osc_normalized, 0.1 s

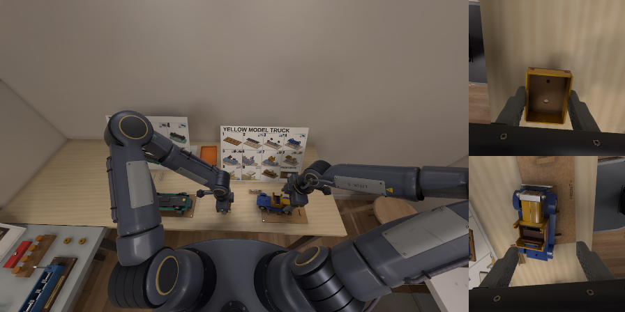R 339 -206 935, 5 21 -98, -100 6 -3, 76. L 337 55 849, 1 -2 -100, 100 0 1, 52. Base. Camera 49 2 1582, 62 2 -78, 3 -100 0

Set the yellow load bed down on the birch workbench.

[0.000, 0.006, -0.012, 0.006, 0.004, 0.010, -0.39, -0.004, 0.008, -0.006, 0.000, 0.000, 0.000, 0.23, 0.000, 0.000, 0.000]
